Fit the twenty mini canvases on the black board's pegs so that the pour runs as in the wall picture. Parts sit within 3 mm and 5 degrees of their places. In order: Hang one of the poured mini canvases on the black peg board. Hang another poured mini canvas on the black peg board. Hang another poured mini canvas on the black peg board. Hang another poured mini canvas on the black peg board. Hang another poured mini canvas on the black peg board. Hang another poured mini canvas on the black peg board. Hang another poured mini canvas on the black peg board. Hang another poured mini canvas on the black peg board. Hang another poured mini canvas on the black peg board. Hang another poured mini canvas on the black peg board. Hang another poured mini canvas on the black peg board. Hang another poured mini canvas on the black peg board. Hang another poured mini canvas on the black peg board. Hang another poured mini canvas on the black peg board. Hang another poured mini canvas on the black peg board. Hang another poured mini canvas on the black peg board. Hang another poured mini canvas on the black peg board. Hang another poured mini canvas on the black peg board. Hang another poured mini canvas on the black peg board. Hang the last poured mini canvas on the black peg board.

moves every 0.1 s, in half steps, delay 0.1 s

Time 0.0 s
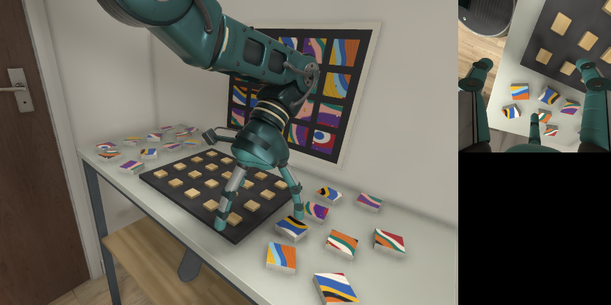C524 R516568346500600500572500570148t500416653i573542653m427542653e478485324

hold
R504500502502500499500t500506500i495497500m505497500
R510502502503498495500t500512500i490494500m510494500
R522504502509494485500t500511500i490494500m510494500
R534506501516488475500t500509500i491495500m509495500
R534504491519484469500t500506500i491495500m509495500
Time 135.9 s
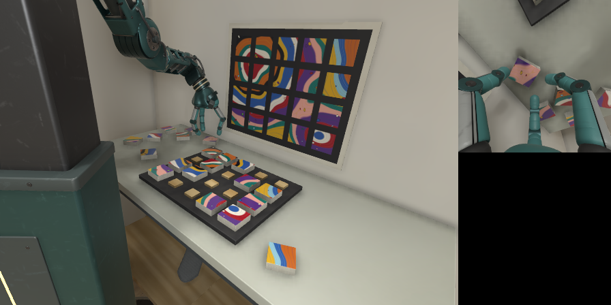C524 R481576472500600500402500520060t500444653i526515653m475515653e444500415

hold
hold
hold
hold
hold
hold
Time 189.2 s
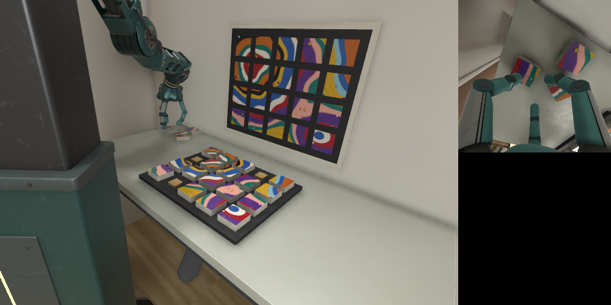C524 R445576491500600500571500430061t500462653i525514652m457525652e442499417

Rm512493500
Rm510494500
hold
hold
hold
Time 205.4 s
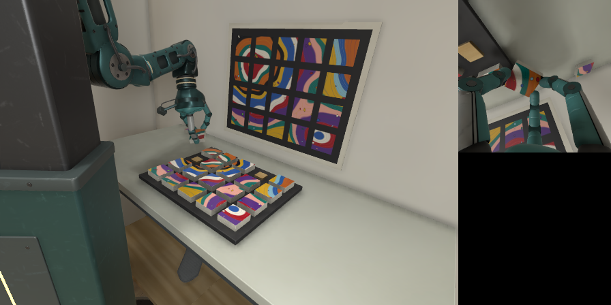C524 R478567447517592536493465593042t500447652i515509652m485509652e437513384

R495508446460438497500
R492510440457440504500
R491514437457444511500
R493516446468448511500
R497518457479452506500
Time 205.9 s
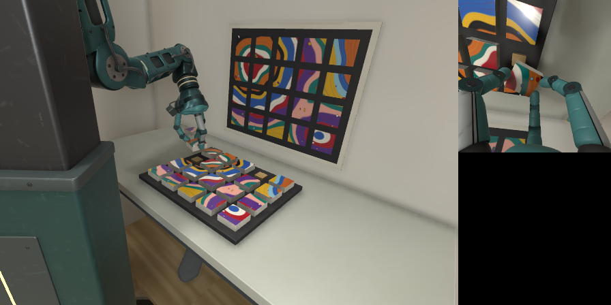C524 R476570431503600506442496582042t500447652i515509652m485509652e436514383

R501516474489464502500
R500514488498480502500
R500508498500492500500
hold
R500500502
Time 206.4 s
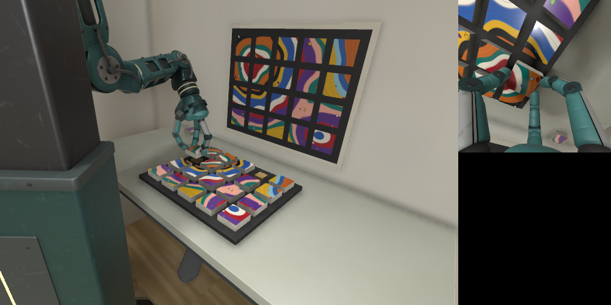C524 R476574426500600500425500566042t500447652i515509652m485509652e434514378

hold
R500502500
R500508502497500495500
R499516504492500490500
R499522504490500488500
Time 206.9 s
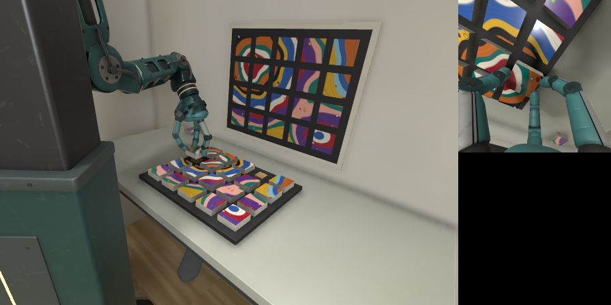C524 R476575426502600498425503566042t500447652i515509652m485509652e434514379

R498522502494500491500
R500516502497500495500
R500512500
hold
hold
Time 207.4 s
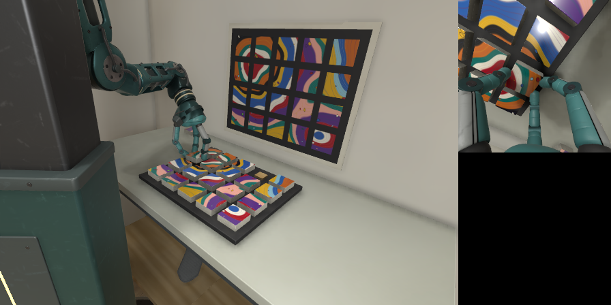C524 R476580426508599493426510566042t500447652i515509652m485509652e434514381

hold
Rt500493500i506503499m494503499
Rt500489500
Rt500487499
Rt500495499i508504500m492504500
Rt500498500i504503501m496503501
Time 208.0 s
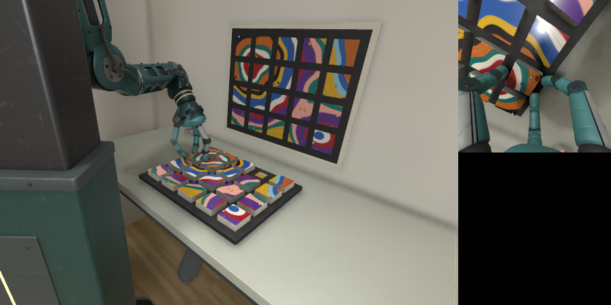C524 R476580427508599493426510566053t500440652i520512651m480511650e434514381

Rt500501500
Rt500504501i500500501m500500501
Rt500506500
hold
Rt500501500
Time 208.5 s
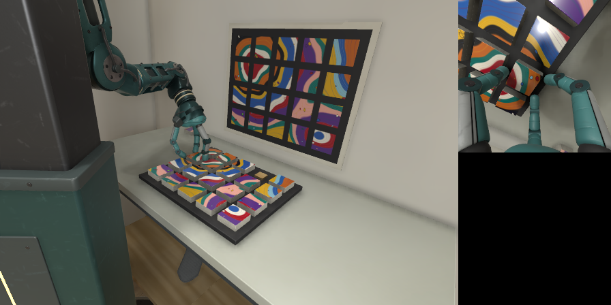C524 R476580426508599493426510566058t500443652i524514652m476514652e434514381

Rt500498500
Rt500497500
Rm500500501
R500490500
R500476502500498500500
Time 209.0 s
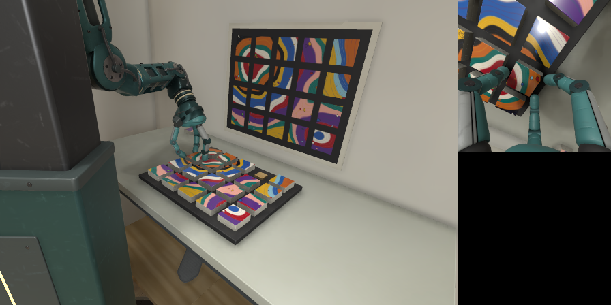C524 R476579426508599493426510566058t500443652i524514652m476514652e434514381

R498466510500494500500
R495462526502488498500
R490466557504472499500
R484474589506454499500
R481486608506444499500
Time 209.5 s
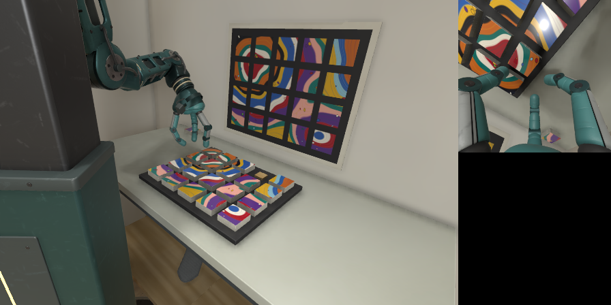C524 R474571435509600497416509554058t500443652i524514652m476514653e434514383

R480496614507442497500
R481500617507440495500
R482500615507440493500
R480502614508440491500
R481506608508444491500
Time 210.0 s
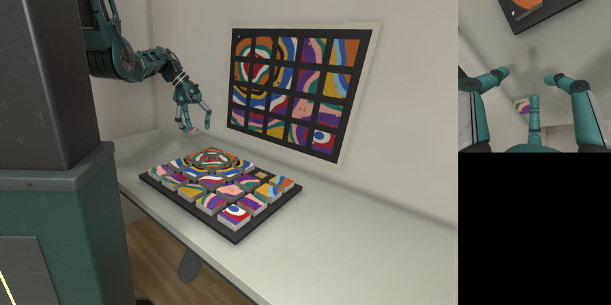C524 R470570466512599507401512503058t500443652i524514652m476514653e434510396

R483514595505452493500
R487524573505462495500
R493528541505478497500
R500524514
R502514500
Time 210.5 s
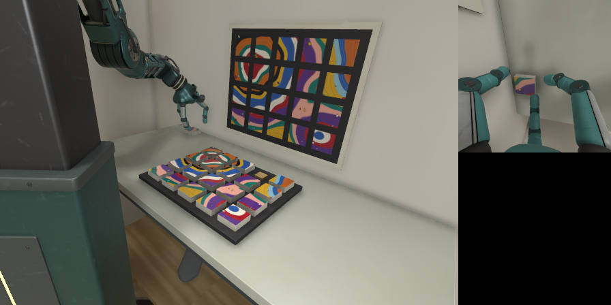C524 R466575485514598515406518470058t500443652i524514652m476514653e434506407

hold
R500502498500500500500
hold
R500500500t500513500i492495501m489506500
Rt500518502m484509503
Rt500515503i491495500m482510503
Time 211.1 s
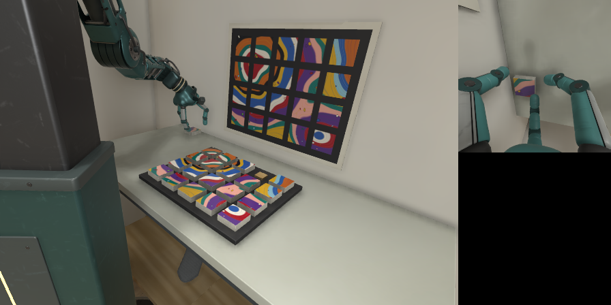C524 R466576485514598515406518470057t500445652i523513653m475515653e434505408

Rt500514502m482510501
Rt500516500m485509499
Rt500518499m486508498
Rt500518498m488507498
hold
